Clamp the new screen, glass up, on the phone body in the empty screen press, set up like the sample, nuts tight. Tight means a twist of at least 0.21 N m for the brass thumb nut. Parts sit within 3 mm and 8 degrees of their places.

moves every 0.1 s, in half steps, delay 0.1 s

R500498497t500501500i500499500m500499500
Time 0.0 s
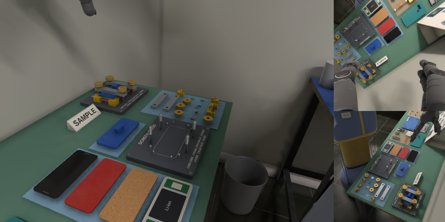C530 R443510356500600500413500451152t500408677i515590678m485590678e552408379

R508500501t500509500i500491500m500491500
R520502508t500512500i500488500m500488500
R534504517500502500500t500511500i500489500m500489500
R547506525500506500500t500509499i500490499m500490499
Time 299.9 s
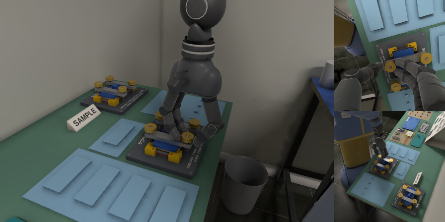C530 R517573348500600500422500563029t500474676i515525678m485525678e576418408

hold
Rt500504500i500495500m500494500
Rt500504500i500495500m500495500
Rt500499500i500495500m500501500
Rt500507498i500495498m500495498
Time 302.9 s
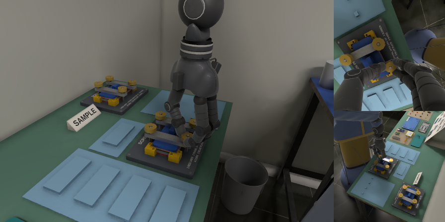C530 R516574349500600500558500419015t500480676i515517678m485518678e577431418

R500498497500596500500
R500498497502580499500
R498498497500550500500
R498498497500530500500
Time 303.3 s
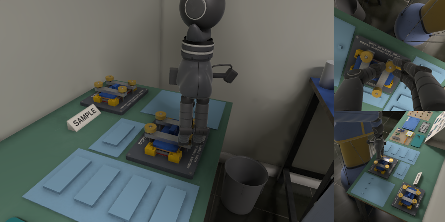C530 R517574349500600500493500400015t500480676i515517678m485518678e578434420

R498498497500526500500e504500502
R498498497500524500500
R498498497500524500500
R498498497500518500500
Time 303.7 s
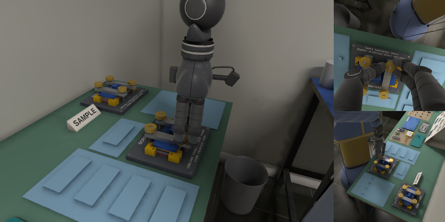C530 R517574349500600500476500403015t500480676i515517678m485518678e578434420

R499498498500496500500
hold
hold
hold
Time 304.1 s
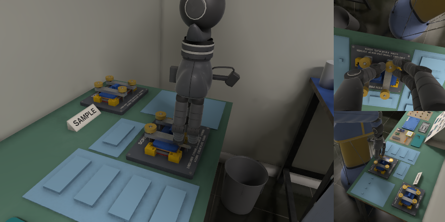C530 R517574349500600500476500403015t500480676i515517678m485518678e578434421

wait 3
Rt500521491i500484494m500483493
R499500498t500507497i500494498m500494498
Rt500499500i500501500m500501500
R499496498500500500500t500498500i500502500m500502500
R499488498500490500500t500497500i500503500m500503500
R499478498500476500500t500496500i500504500m500503500
R497470500502448499500t500495500i500506499m500505499e513472491
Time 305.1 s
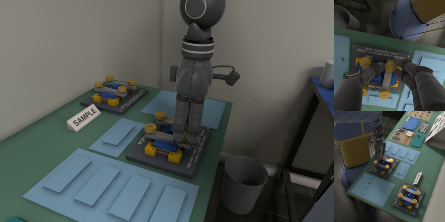C530 R517572349500600499481499402022t500477676i515521678m485522678e580433420

R495470503500420500500t500497501m500504500e515468487
R491478509500408500500i500504500
R489488515500408500500
R486494518501408502500e509490496
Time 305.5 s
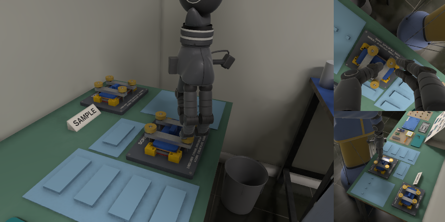C530 R516567351500600500538500407030t500473677i515526678m485526678e582427418

R484496519501410502500t500499500e505490494
R484496516500410500500e504488495
R484496516500410500500e504490495
R486498518501410502500e504490495
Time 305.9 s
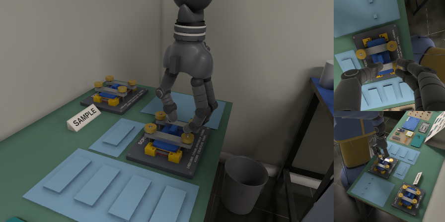C530 R513567355501600500587499451031t500472677i515526678m485526678e582424416

R486498518501408502500e504490495
R486498518500410500500e503490493
R486498518500410500500e503490493
R486496518501408502500e503488493
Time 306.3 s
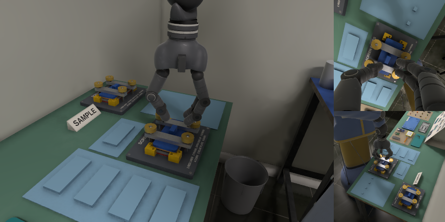C530 R510567360501600500599499516031t500472677i515526678m485526678e583422414

R486496518501408502500e501488492
R486498518500410500500e500488490
R486498518500410500500e500488490
R486498518500410500500e499486491
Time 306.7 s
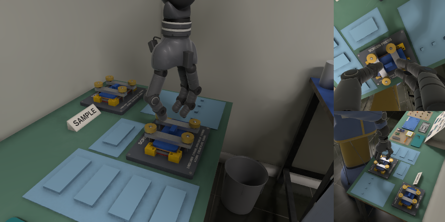C530 R507567364501600500567499574031t500472677i515526678m485526678e582418412

R486496518501410502500e497486490
R486498518501410502500e499486488
R484500516500408500500e496488488
R486502518500406500500e494488487
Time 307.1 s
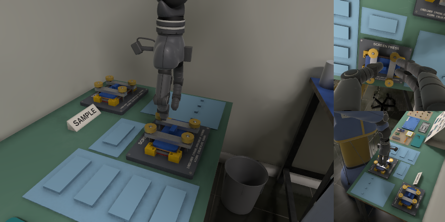C530 R504567368500600501506499600031t500472677i515526678m485526678e581415409

R486510515500406500500e489492488
R491522511500410500500e483500490
R495526506500436500500e480508497
R498524501500468500500e485512503
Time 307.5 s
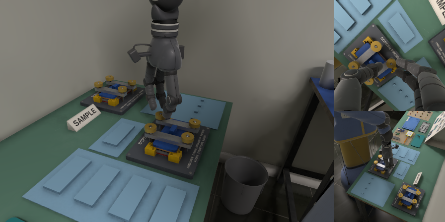C530 R501570372500600500443500583031t500472677i515526678m485526678e578414406

R500516497
R500506497
R499498498501500502500
hold
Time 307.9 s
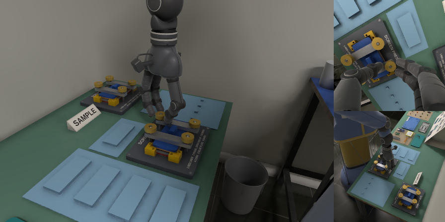C530 R501573372500600500437500578031t500472677i515526678m485526678e577415406

Rt500502500i500499500m500499500
Rt500506500i500496500m500495500
R498498497
Rt500506500i500496500m500495500
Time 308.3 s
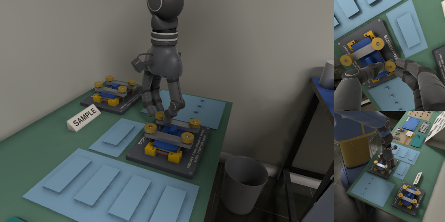C530 R501573372500600500437500578024t500477677i515524678m485523678e577415406

Rt500502500i500496500m500495500
Rt500500499i500496500m500495500
Rt500503499i500499500m500499500
R499498498500520500500t500514495i500492497m500492497
R498498497500546500500t500525490i500484494m500484493
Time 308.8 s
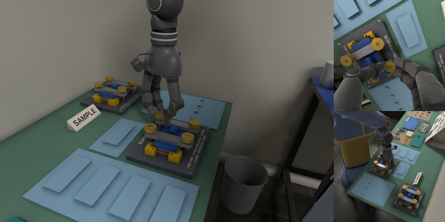C530 R501573372500600500438500579021t500477677i515521678m485520678e577416407

R498498497500572500500t500531485i500479491m500478490
R496498498500590500500e502522520
R496496498500598500500i500479492
R496496498502600499500i500480492m500479491
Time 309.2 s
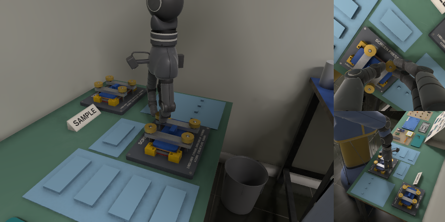C530 R501573372500600500480500598016t500480676i515519677m485518677e578419410

R496496501500602500500e506528523
R496496501500600500500
R497496500500600500500
R497496500500600500500e505528521
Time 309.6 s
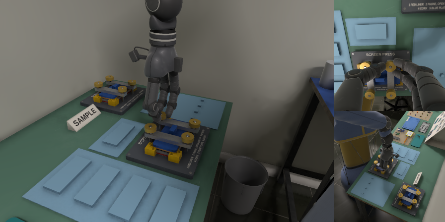C530 R500573372500600500559500581016t500481676i515519677m485518677e579426416

R498496501502600499500
R498496501502600499500
R498496501500600500500e508528521
R500496500500600500500
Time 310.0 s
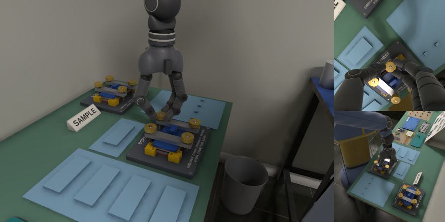C530 R500573372500600500598500520016t500481676i515519677m485518677e580431420

R500496500500600500500e507526517
R500496500500600500500
R502496499502600499500e504526517
R502496499502600499500
